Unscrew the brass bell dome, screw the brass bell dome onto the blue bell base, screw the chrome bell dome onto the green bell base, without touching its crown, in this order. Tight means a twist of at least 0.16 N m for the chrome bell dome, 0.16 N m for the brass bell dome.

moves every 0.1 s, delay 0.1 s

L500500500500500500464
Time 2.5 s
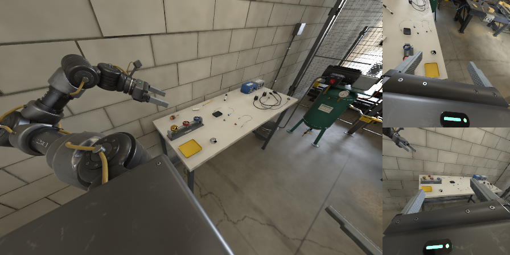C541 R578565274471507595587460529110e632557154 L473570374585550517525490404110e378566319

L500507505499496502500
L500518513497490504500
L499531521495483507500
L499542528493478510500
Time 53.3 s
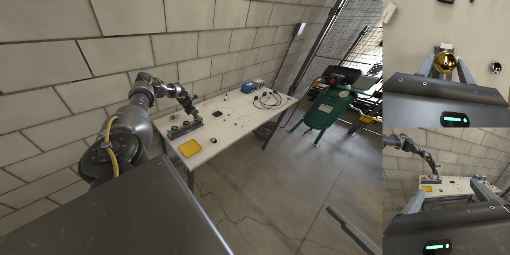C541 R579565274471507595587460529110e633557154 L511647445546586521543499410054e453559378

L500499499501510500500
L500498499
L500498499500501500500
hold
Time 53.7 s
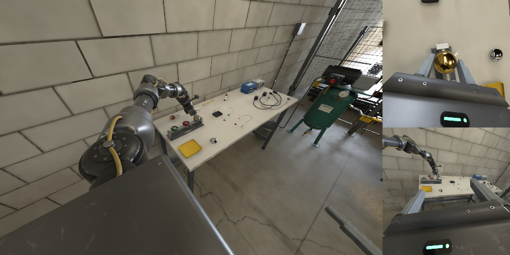C541 R578565274471507595587460530110e632557154 L511648444549586513525500403054e456561378

hold
L500499500500487500510
L500500501500472500508
L499501502500460500500
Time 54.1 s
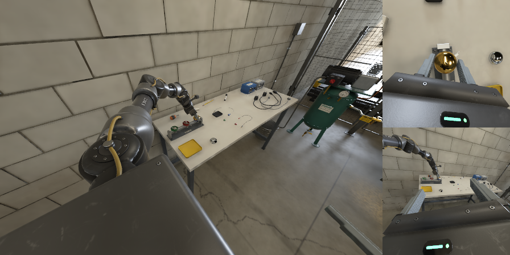C541 R578565274471507595587460529110e632557154 L511648445547586518536500407056e455561378

L498500502500452500500
L498500502500449500500
L498499501500448500500
L498500501500448500500
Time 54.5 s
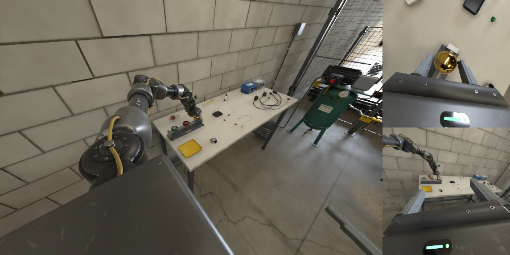C541 R579565274471507595587460529110e633557154 L511648445526586543585500448062e451561377

L497500501500449501500
L497501501500449501500
L497501500500449501500
L498500498500454501500
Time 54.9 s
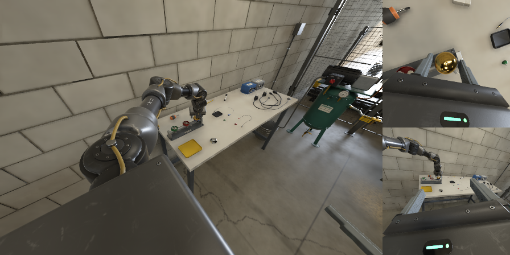C541 R579565275471507595587460529110e632557154 L509648446492586550599499516062e466563378

L499500497499465501489
L500500498500492501500
L500500499500520500500
L501500502500543499500
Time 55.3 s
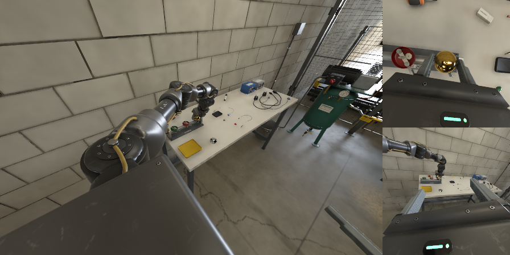C541 R578566275471507595587460529110e631557154 L508648445476586545589501546054e485566376

L501500502500556500500
L502500501500562500495
L503500499500564500500
L503500498500565501500
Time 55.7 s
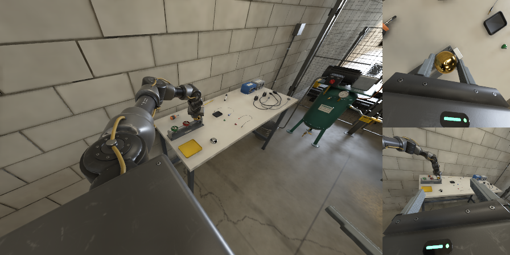C541 R579565274471507595587460529110e633557154 L511648446515587548596499472054e459563378

L503501498501565501500
L502500497501558500500
L501500497501548500510
L501500499501518500508
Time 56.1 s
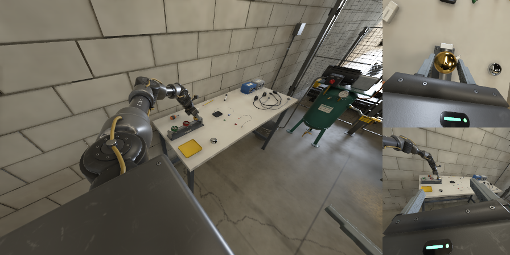C541 R579565274471507595587460529110e633557154 L511648445546586521544499410054e451563377

L500500501501484501500
L498499501500457501500
L496498502500444500500
L497499502501438500500e511498502
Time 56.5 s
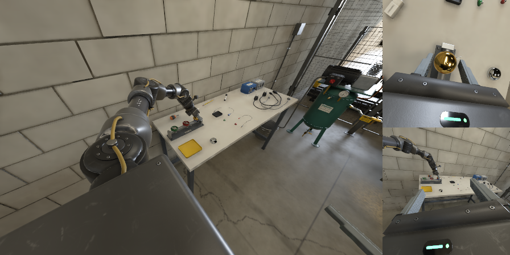C541 R578565275471507595587460530110e633557154 L511648445538587532566499425062e450563377

L498500502501436500500
L499500502501436501500
L497500501500437501500
L497499500500444501500
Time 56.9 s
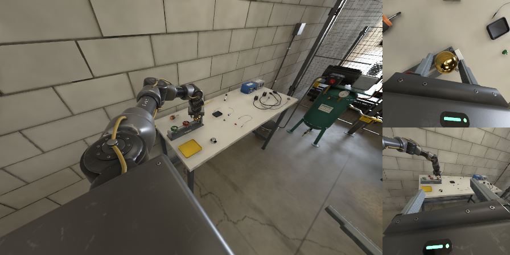C541 R578565275471507595587460529110e632557154 L510648446499587550600499502062e460563378

L497500498500453501489
L498500498500477501500
L501500499500508501500
L502500500500535500500
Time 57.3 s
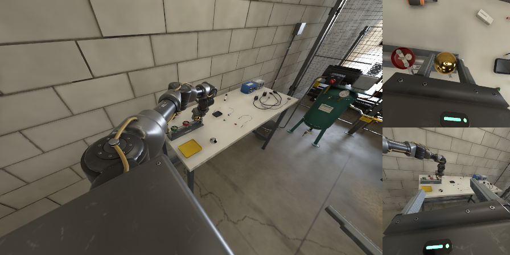C541 R578565274471507595587460529110e632557154 L509648446475586544587500549054e485567376

L502500500499552500500
L502500499499560500495
L503500499500564500500
L503500498500564501500
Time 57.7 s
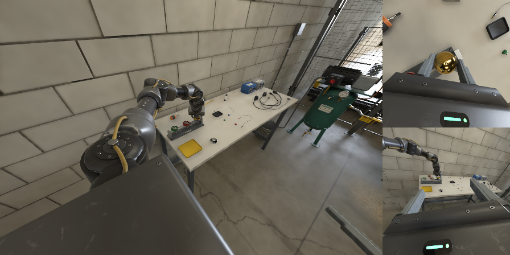C541 R579565274471507595587460529110e633557154 L511648446511586549598499480054e461564378

L503500497500564501500
L502500497500561501500
L501500497501553500500
L500500497501539500500
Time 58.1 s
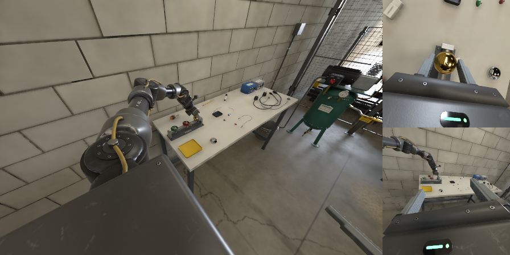C541 R579565274471507595587460529110e633557154 L512648445544586524549499413054e450563377

L500500498501520501500
hold
hold
L500500499500501500500
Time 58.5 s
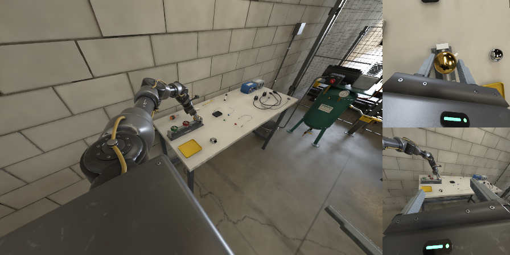C541 R578565274471507595587460529110e632557154 L511648444548587513526500403054e457564378

hold
hold
L499500500500484500510
L499500501500466500508e473496498
L498500502500450500500
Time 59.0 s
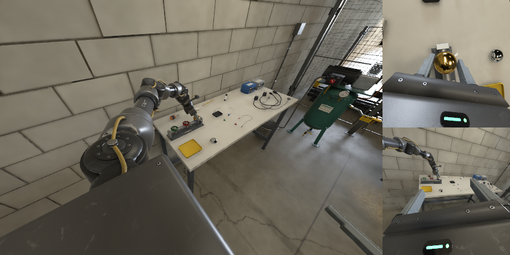C541 R578565274471507595587460529110e632557154 L511648445548586516532500405055e455564378

L498499503500442500500
L497499503500438500500
L498499502500437500500
L497499501500436500500e558505504
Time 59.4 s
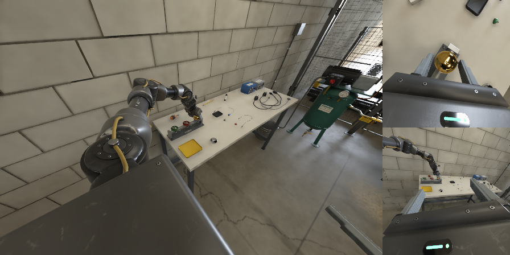C541 R579565274471507595587460529110e633557154 L511648445524587544588500453062e451564377

L497500500500437501500
L497500500500445501500
L498501498500455501489
L498500498500483501500
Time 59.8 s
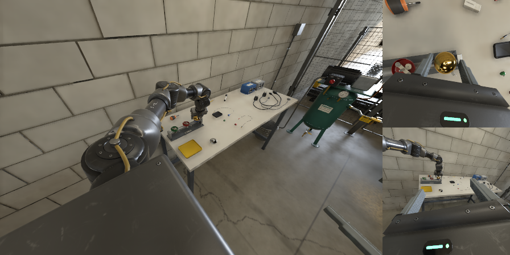C541 R578566274471507595587460529110e632558154 L509649446484587547594499534062e476567377

L500500498500514501500
L500500501500539500500
L501499502500554500500
L502500501500561500500
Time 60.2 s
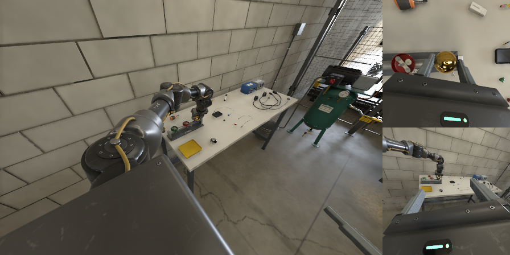C541 R578566274471507595587460529110e632558154 L509649446486586548596500527054e473567378

L503500499500563501495
L503500498500564501500
L503500497500564501500
L502500497500560500500
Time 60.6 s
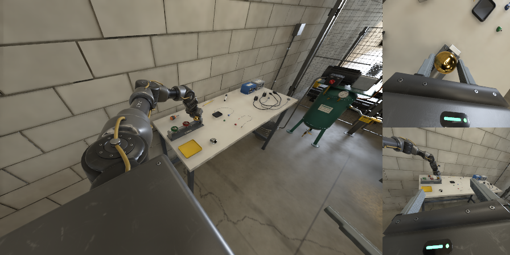C541 R579566274471507595587460529110e633558154 L511649446527587542584499446054e450565377

L501500497501551500510
L501500498501525500508
L500500500501491501500
L499500502501462501500
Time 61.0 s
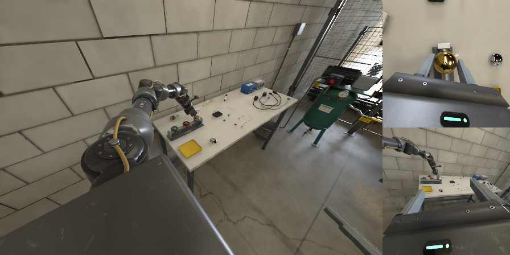C541 R578566274471507595587460529110e632558154 L511649444548586516533499406056e454565377

L497498503500445501500e485498497
L497498503500438500500
L498499502501437500500
L498500502501436501500
